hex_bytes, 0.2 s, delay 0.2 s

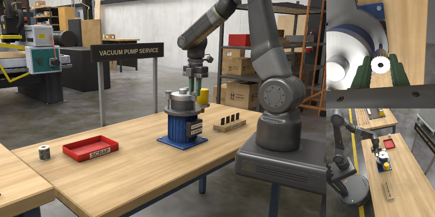R 142 265 1308, 0 100 0, 66 0 -75, 27. Base. Camera 514, 0 25 97, 100 0 0

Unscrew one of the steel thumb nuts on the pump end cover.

8008008008007FC2B8D3C800800800
